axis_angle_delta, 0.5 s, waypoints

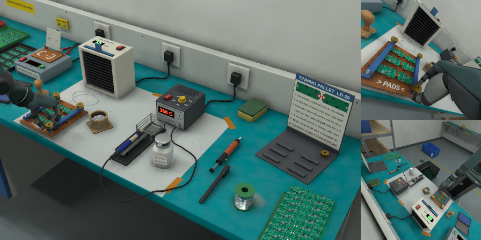R 508 8 49, 0 0 -100, 100 -1 0, 15, tips 16 26 124, 15 67 125, 7 45 70. Base. Camera 172 -1169 917, 47 65 -60, 81 -59 0

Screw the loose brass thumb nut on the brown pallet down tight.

position: 0.1 0.0 0.0; rotation: 0.23 -0.59 -0.77 0.5; gripper: 0.1; thumb: -1.4 1.0 0.0; index: 1.4 -1.0 -0.1; middle: 0.0 0.0 0.0
base: 0.0 0.0 0.0
